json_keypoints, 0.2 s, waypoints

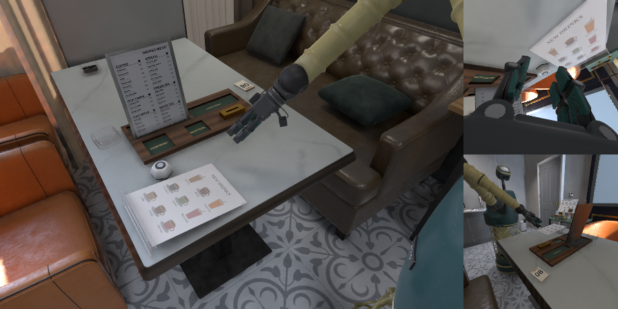R 693 -266 128, 54 52 -67, -17 84 51, 46. Base. Camera 339 405 718, 37 -65 -67, -88 -47 -2
{"arm": {"points": [628.4, -327.9, 208.0, 698.4, -293.9, 110.8, 687.0, -238.0, 144.8]}, "base": [0.0, 0.0, 0.000]}

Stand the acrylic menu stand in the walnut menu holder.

{"arm": {"points": [630.6, -265.1, 210.9, 710.8, -236.2, 120.1, 680.2, -179.3, 135.5]}}
